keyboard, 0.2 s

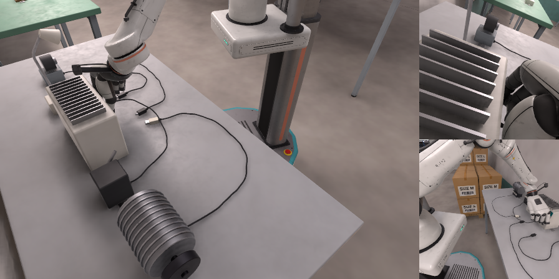R -341 557 685, -23 97 -11, -52 -2 85, 2, tips 21 50 153, 25 83 157, 9 64 89, -14 61 79, -31 59 72. Base. Camera 1457, 0 71 70, 100 0 0

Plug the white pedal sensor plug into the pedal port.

> d3 r4 w2 z2 thumb -1 -3 1 index -1 3 1
